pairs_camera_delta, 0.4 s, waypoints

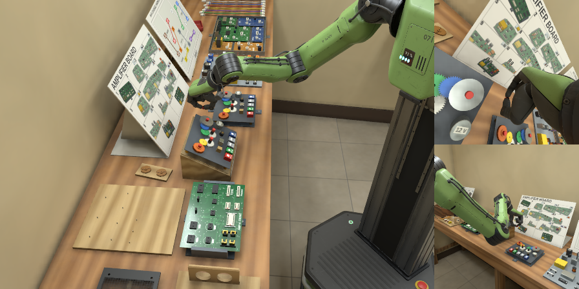R -45 -120 1383, 12 59 80, -93 -23 30, 0, tips 17 35 106, 19 55 108, 6 45 65, -10 42 58. Base. Camera 894, -2 -77 -64

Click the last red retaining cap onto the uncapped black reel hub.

position x=-4 y=+4 z=+0 rotation rx=+0.4 ry=+0.2 rz=-0.4 grip=+1 thumb thumb_x=+1 thumb_y=+4 thumb_z=-2 index index_x=+1 index_y=-4 index_z=-2 middle middle_x=+0 middle_y=+0 middle_z=+0 ring ring_x=+0 ring_y=+0 ring_z=+0 | base forward=-16 left=+0 turn_left=-2.2
